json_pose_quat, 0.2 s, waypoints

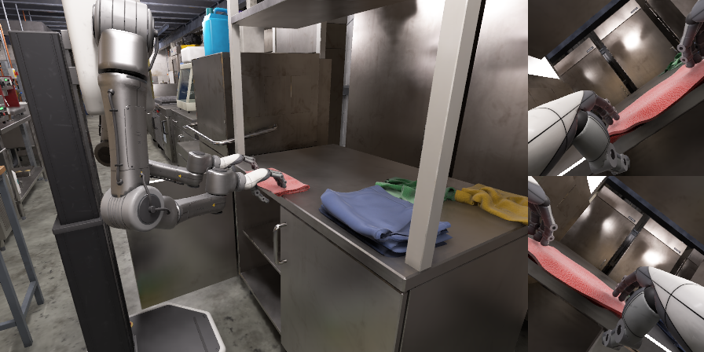R 496 -88 870, 63 3 -77, 77 3 63, 64, tips 12 11 134, 24 91 136, 7 91 136, -11 91 132. L 496 126 869, 63 -1 -78, -78 0 -63, 64, tips 12 -11 134, 25 -91 135, 7 -91 135, -11 -92 131. Base. Camera 15 -986 1280, 42 85 -32, 89 -45 -2
{"right": {"position": [0.496, -0.088, 0.870], "rotation": [0.231, 0.650, 0.681, 0.246], "gripper": 0.064, "thumb": [0.012, 0.011, 0.134], "index": [0.024, 0.091, 0.136], "middle": [0.007, 0.091, 0.136], "ring": [-0.011, 0.091, 0.132]}, "left": {"position": [0.496, 0.126, 0.869], "rotation": [0.233, -0.665, 0.669, -0.238], "gripper": 0.064, "thumb": [0.012, -0.011, 0.134], "index": [0.025, -0.091, 0.135], "middle": [0.007, -0.091, 0.135], "ring": [-0.011, -0.092, 0.131]}, "base": [0.000, 0.000, 0.000]}

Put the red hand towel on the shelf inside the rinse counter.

{"right": {"position": [0.502, -0.088, 0.868], "index": [0.024, 0.090, 0.136], "middle": [0.007, 0.090, 0.136]}, "left": {"position": [0.502, 0.126, 0.867]}}
